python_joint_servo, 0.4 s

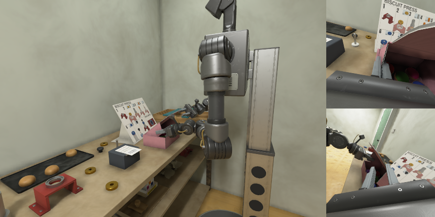R joints 15 60 -69 114 8 27 0, 372 -162 179, 36 93 1, 74 -29 60, 30. L joints -5 8 -62 108 64 -18 -8, 436 84 104, 97 0 -26, 0 -100 0, 2. Torso joints 865. Base. Camera -63 961 440, 46 -87 -18, -89 -46 -3
right.servo_j([0.260, 1.051, -1.196, 1.990, 0.144, 0.463, 0.001])
right.gripper.move(0.030)
left.servo_j([-0.094, 0.147, -1.081, 1.885, 1.124, -0.312, -0.140])
left.gripper.move(0.002)
torso.move(0.865)
base.move(0.000, 0.000, 0.000)

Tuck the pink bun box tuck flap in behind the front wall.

right.servo_j([0.468, 1.050, -1.250, 1.898, -0.108, 0.683, -0.210])
left.servo_j([-0.094, 0.146, -1.080, 1.884, 1.124, -0.312, -0.138])
left.gripper.move(0.003)
